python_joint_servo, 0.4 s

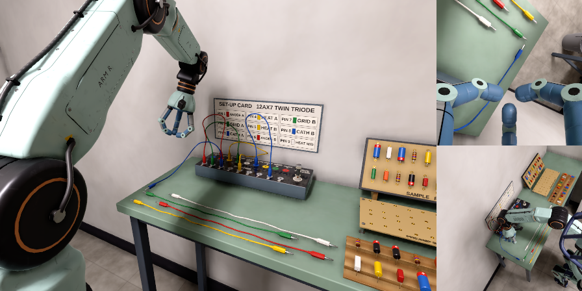R joints -26 34 72 12 79 -83, 444 291 179, -31 14 -94, -24 94 22, 17, tips 0 -17 133, 14 8 132, -14 8 133. Torso joints 231. Base. Camera -66 -344 428, 71 61 -34, 64 -76 -3
arm.servo_j([-0.451, 0.594, 1.251, 0.201, 1.373, -1.457])
arm.gripper.move(0.017)
arm.move_thumb(0.000, -0.017, 0.133)
arm.move_index(0.014, 0.008, 0.132)
arm.move_middle(-0.014, 0.008, 0.133)
torso.move(0.231)
base.move(0.000, 0.000, 0.000)

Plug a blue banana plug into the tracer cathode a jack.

arm.servo_j([-0.568, 0.802, 1.103, 0.134, 1.511, -1.632])
arm.gripper.move(0.016)
arm.move_thumb(0.000, -0.016, 0.132)
arm.move_index(0.014, 0.009, 0.133)
